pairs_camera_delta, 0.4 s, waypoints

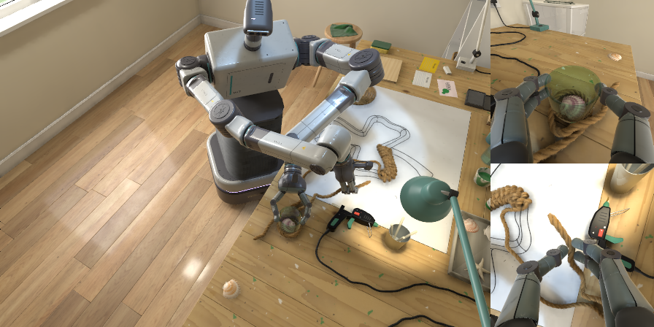R 350 75 1013, 45 58 68, -24 82 -53, 6, tips 0 -15 147, 12 7 148, -12 9 148. L 145 177 993, -10 94 -33, -99 -7 10, 65, tips 0 43 145, 12 -39 146, -12 -40 147. Camera 945, -4 -63 -77

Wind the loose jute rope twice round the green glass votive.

R: position x=-7 y=+47 z=-48 rotation rx=-5.0 ry=+15.5 rz=+8.8 grip=-6 thumb thumb_x=+0 thumb_y=+8 thumb_z=-3 index index_x=+0 index_y=-6 index_z=-2 middle middle_x=+0 middle_y=-6 middle_z=-2 | L: position x=+0 y=+0 z=+0 grip=-15 thumb thumb_x=+0 thumb_y=-17 thumb_z=-2 index index_x=+0 index_y=+13 index_z=-1 middle middle_x=+0 middle_y=+14 middle_z=-2
